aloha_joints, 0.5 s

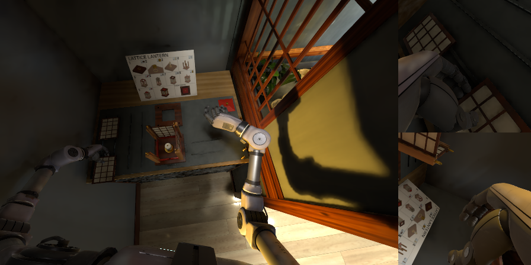R joints 8 -3 100 -110 63 36, 540 -20 353, 91 36 -22, -34 93 11, 50, tips 15 14 124, 23 79 125, 5 79 125, -11 40 66, -27 38 60. L joints -19 59 64 -101 44 158, 296 587 59, -34 -8 -94, -93 -14 35, 31, tips 15 -24 124, 23 -70 125, 5 -70 125, -11 -40 66, -27 -38 59. Torso joints 642. Base. Camera 216 8 879, 36 5 -93, 13 -99 0
[-0.340, 1.027, 1.119, -1.759, 0.767, 2.752, 0.33, 0.015, -0.024, 0.124, 0.023, -0.070, 0.125, 0.005, -0.070, 0.125, -0.011, -0.040, 0.066, -0.027, -0.038, 0.059, 0.136, -0.052, 1.741, -1.919, 1.097, 0.627, 0.52, 0.015, 0.014, 0.124, 0.023, 0.079, 0.125, 0.005, 0.079, 0.125, -0.011, 0.040, 0.066, -0.027, 0.038, 0.060, 0.642, 0.000, 0.000, 0.000]

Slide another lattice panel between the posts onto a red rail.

[-0.547, 0.917, 1.100, -0.838, 0.718, 1.857, 0.33, 0.015, -0.023, 0.124, 0.022, -0.070, 0.125, 0.005, -0.070, 0.125, -0.011, -0.040, 0.066, -0.027, -0.038, 0.059, 0.135, -0.052, 1.742, -1.920, 1.097, 0.628, 0.52, 0.015, 0.014, 0.124, 0.024, 0.079, 0.125, 0.005, 0.079, 0.125, -0.012, 0.040, 0.065, -0.027, 0.038, 0.059, 0.642, 0.000, 0.000, 0.000]
